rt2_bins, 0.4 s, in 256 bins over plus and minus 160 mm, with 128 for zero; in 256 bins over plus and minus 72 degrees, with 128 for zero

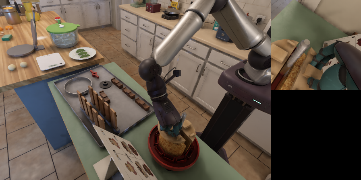R 543 -45 1061, -9 0 -100, 7 100 -1, 20, tips 14 30 124, 23 65 125, 5 65 125, -10 43 56, -22 41 51. Base. Camera 852 142 1536, -45 -60 -66, -82 58 4

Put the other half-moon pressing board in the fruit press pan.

0 127 129 127 128 128 128 240 128 128 128 128 128 128 128 128 128 128 128 128 128 128 128 128 128 128
